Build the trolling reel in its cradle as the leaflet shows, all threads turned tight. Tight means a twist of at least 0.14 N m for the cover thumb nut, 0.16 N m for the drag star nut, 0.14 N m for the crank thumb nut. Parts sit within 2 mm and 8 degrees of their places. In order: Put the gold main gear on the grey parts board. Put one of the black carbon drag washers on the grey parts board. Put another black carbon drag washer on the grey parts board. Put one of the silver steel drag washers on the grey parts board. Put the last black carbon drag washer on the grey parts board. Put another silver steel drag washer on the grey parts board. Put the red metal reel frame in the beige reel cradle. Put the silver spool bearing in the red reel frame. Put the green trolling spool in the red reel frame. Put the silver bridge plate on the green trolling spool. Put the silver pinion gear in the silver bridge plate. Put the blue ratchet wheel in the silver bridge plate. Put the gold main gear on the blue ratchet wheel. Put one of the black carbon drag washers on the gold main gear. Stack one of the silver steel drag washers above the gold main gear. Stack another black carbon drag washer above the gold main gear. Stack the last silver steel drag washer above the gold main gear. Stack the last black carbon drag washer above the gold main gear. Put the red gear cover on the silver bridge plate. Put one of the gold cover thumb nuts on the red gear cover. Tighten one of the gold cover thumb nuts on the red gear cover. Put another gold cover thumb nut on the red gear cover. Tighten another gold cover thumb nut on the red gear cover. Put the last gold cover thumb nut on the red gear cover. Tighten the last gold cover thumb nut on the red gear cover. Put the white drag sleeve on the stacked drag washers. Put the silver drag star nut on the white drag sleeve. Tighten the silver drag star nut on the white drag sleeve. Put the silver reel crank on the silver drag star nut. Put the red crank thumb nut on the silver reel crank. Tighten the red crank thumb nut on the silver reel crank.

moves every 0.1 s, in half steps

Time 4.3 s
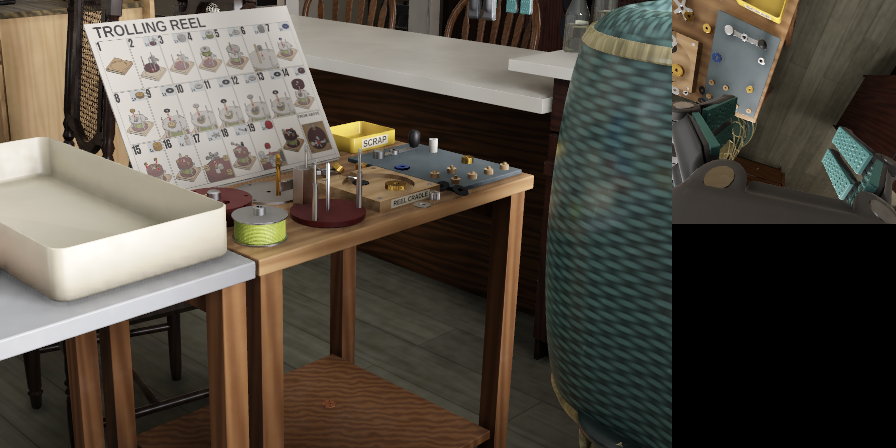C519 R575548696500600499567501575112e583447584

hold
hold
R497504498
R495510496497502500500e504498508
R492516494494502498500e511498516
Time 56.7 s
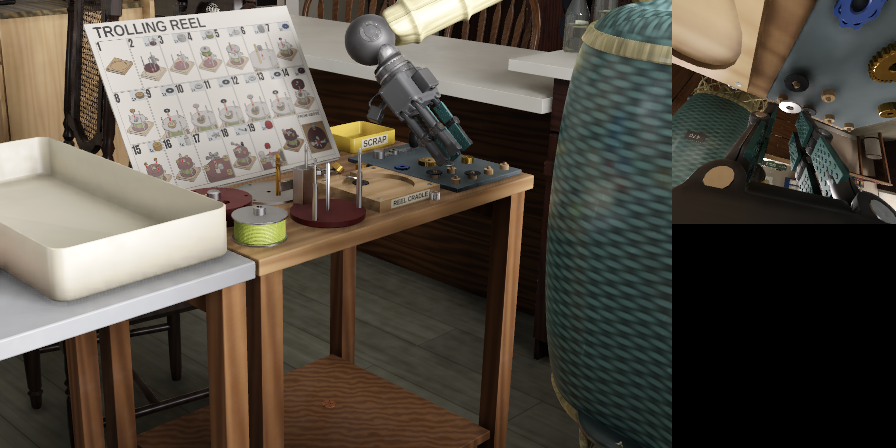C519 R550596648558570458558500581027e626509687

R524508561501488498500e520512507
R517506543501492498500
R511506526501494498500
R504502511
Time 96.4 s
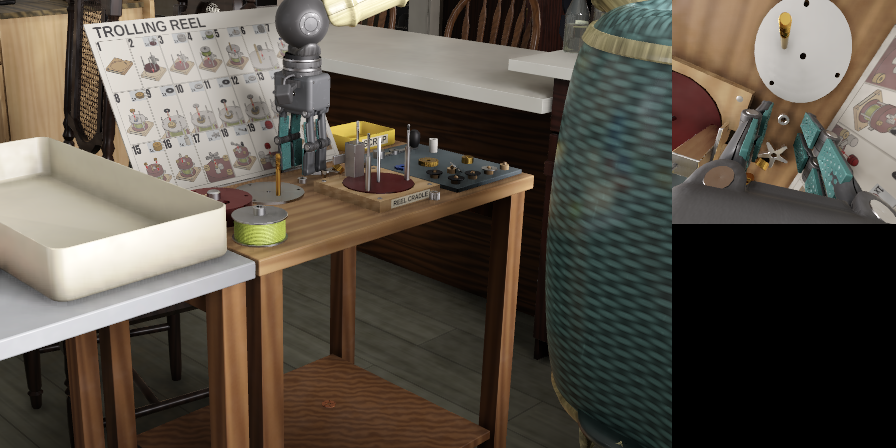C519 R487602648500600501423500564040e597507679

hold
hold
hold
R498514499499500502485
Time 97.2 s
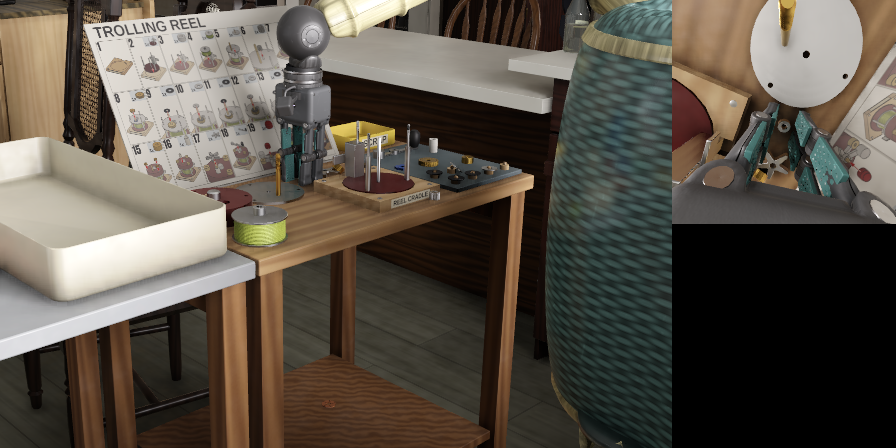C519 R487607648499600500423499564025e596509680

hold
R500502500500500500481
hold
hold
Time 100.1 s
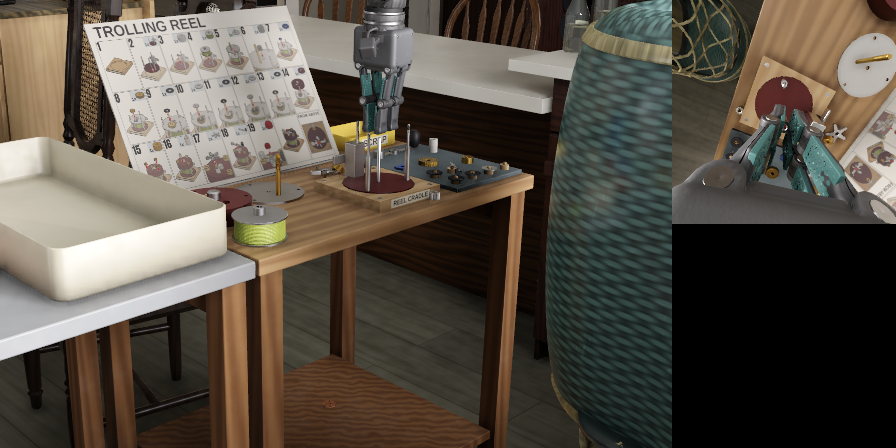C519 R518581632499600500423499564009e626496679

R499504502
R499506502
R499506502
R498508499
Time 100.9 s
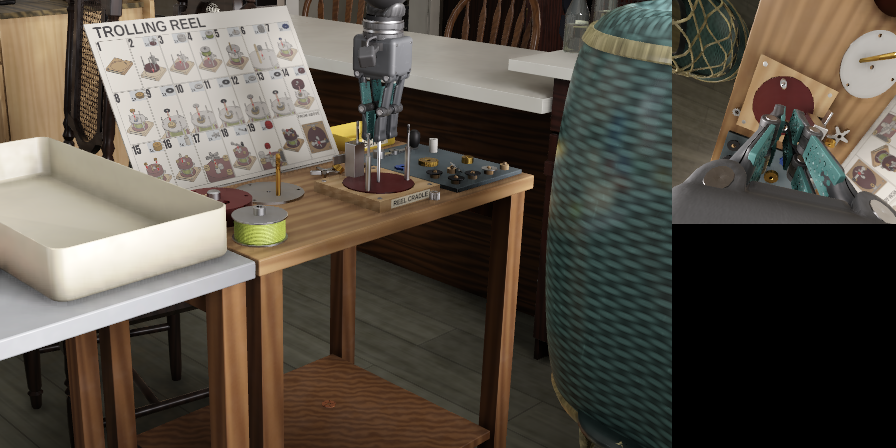C519 R518585633499600500423499564009e625496680

hold
hold
hold
R500514500
R500532500
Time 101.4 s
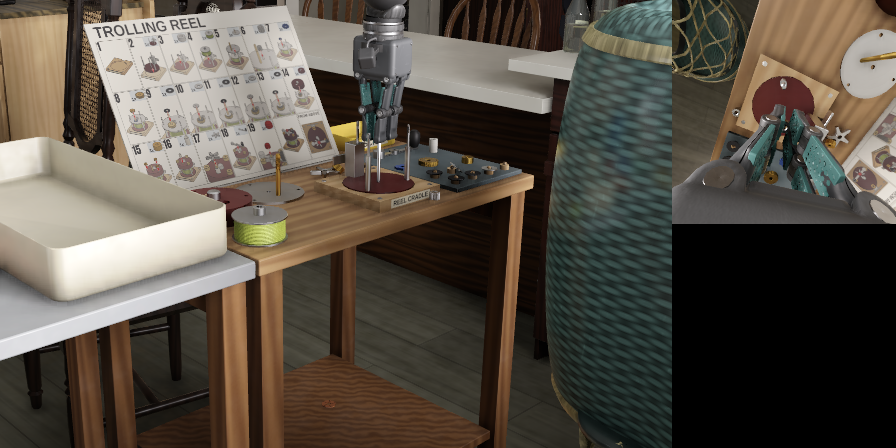C519 R518586633499600500423499564009e625497680

R500550500e484522511
R498558499e482526514
R500556500
R500544500
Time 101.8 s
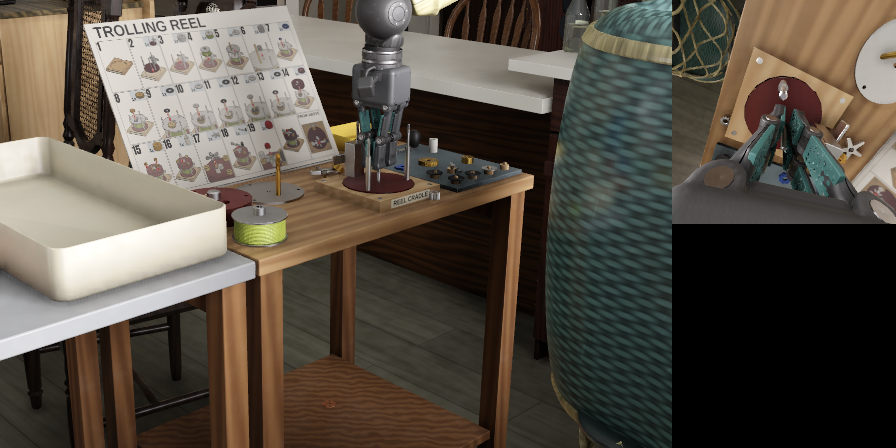C519 R518597633500600500423500564009e621501682

R501530498
R500520497
R498512499
R500506500
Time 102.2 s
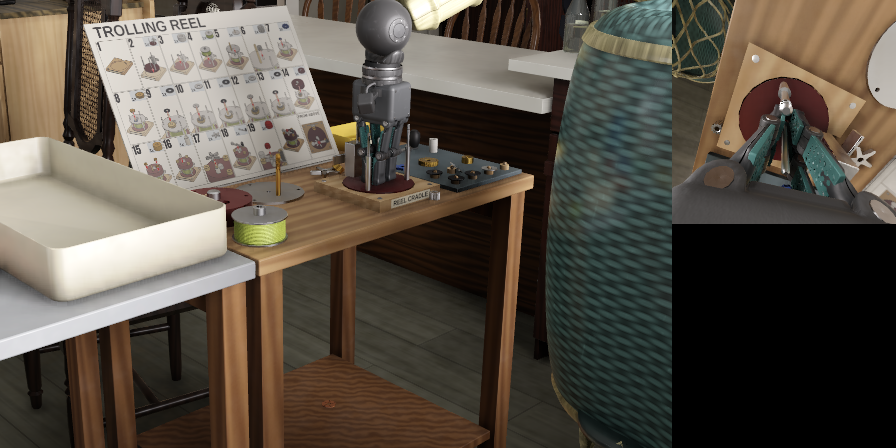C519 R518602633499600500423499564009e620502682

R500504500
hold
hold
R500500500
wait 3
R500500500500500500510
R500500500500500500508
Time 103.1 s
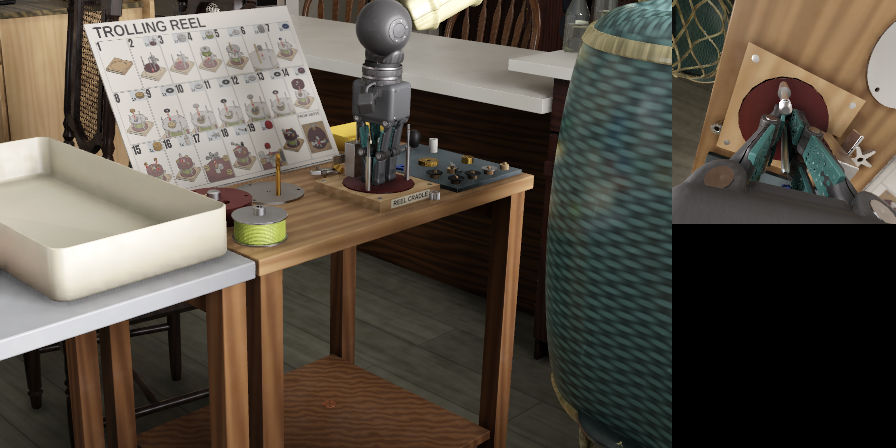C519 R518602633499600500423499564011e620502682

hold
hold
hold
hold
R498472499
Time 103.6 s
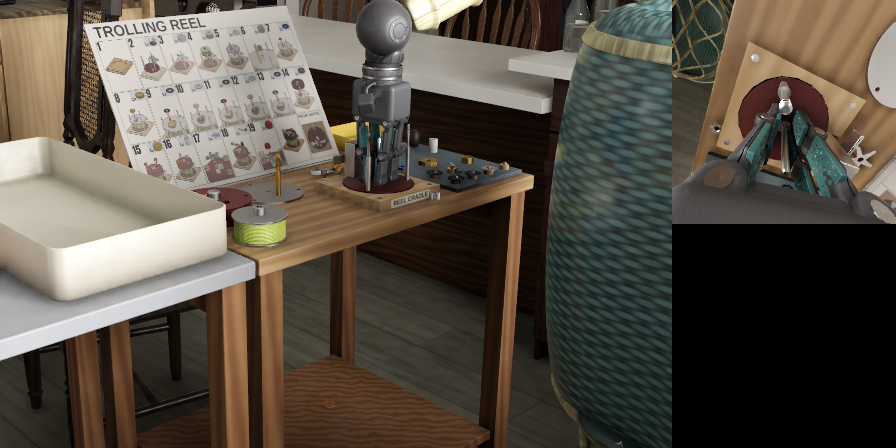C519 R518602633499600500423499564017e620502682

R498440499
R501408498e528470486
R499396494498500499522e527470485
R489408484e506468479
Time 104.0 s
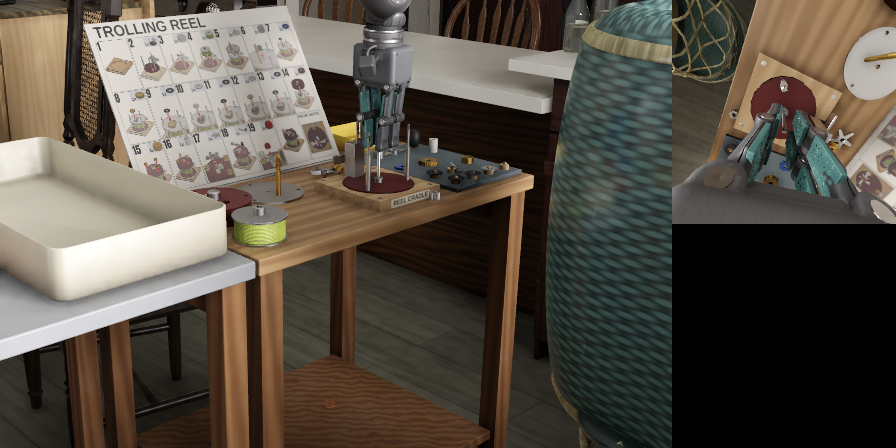C519 R518585632499600500423500564019e625496680

R471434468e478468476
R447464437501500498500e434466467
R427488414e400466459
R418508402e384474454
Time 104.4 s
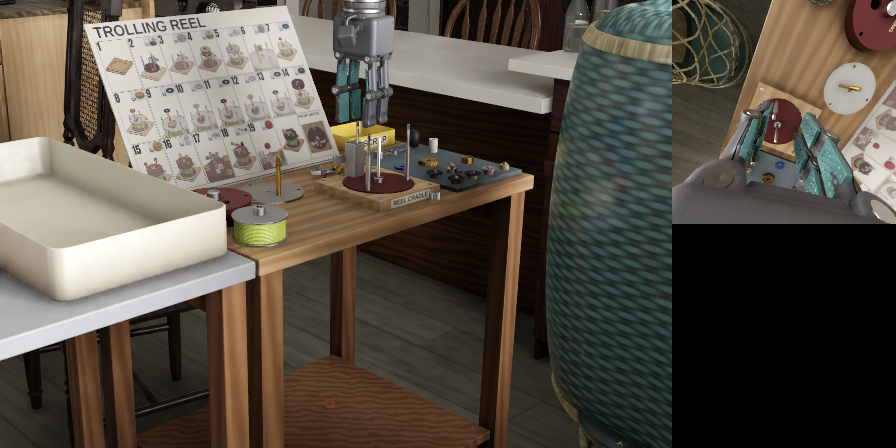C519 R508575621500600500423500564039e613489673

R417520401e384484451
R421528402e383492449
R420532404e386496445
R420536404e388502442
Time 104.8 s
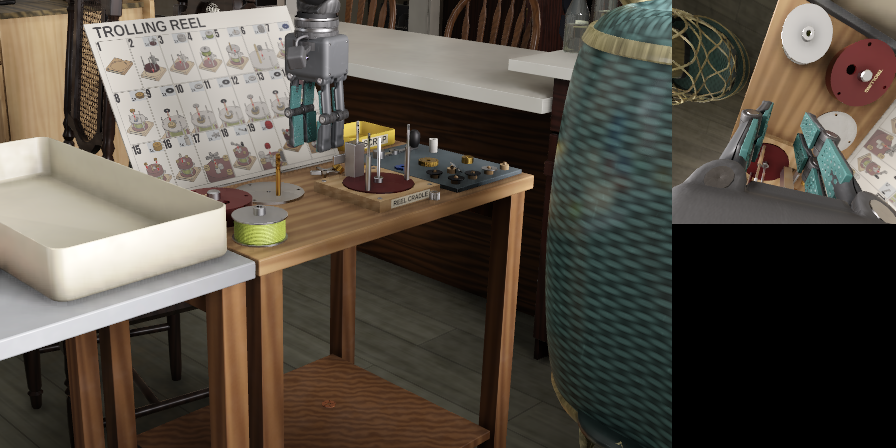C519 R491581600501600500423500564039e587486661

R423540406e392510440
R433536419e407514447
R446530436e428514455
R461522455e451510468
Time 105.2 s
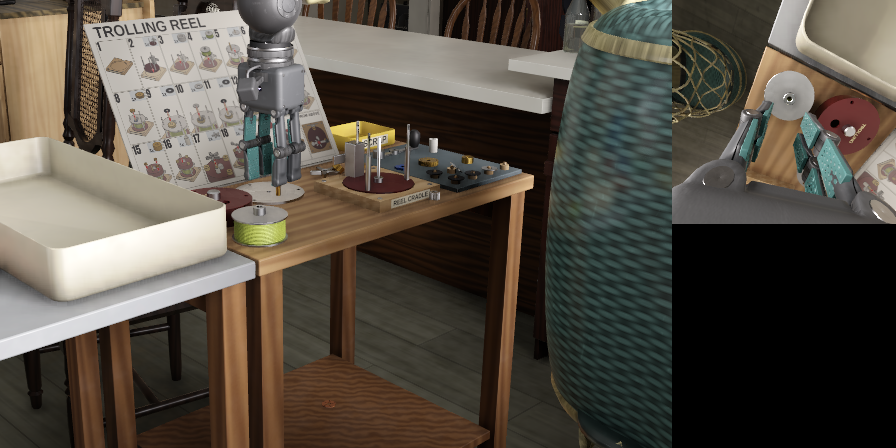C519 R477588582501600500423500564039e567488649

R476514472e469508481
R488506486
hold
hold
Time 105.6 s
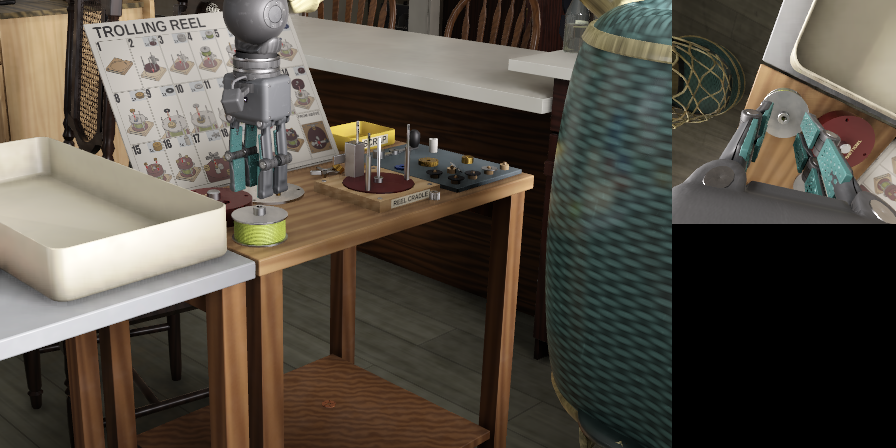C519 R473590578500600500423500564039e563489646

hold
R500500500
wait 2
R500514500500500500488
R500528500
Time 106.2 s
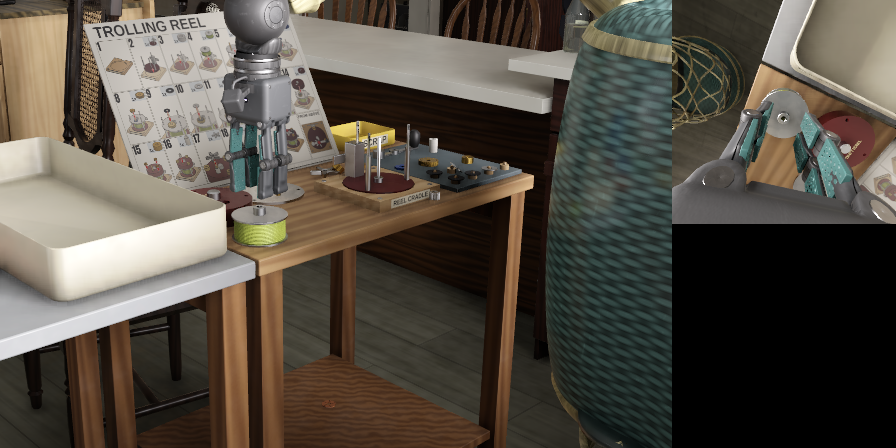C519 R473591578500600500423500564037e563490646

R500534500
R500530500
R500522500
R500514500e495510504
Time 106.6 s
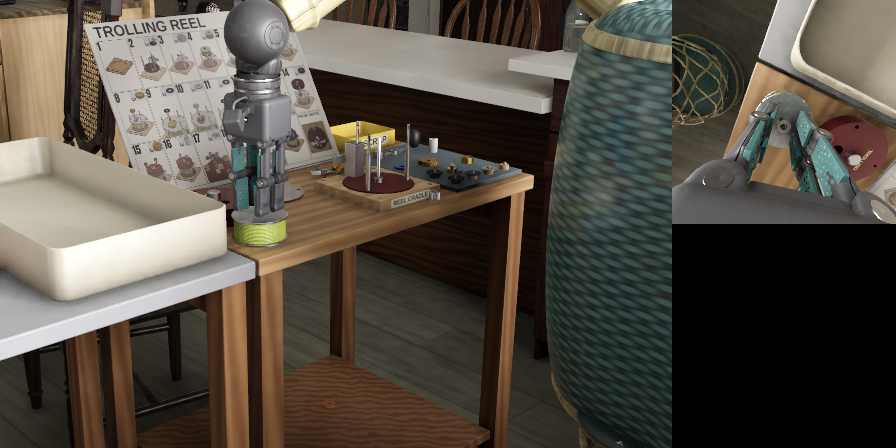C519 R473597578500600500423500564027e560492646

Re498508503
hold
hold
R500500497500500500480
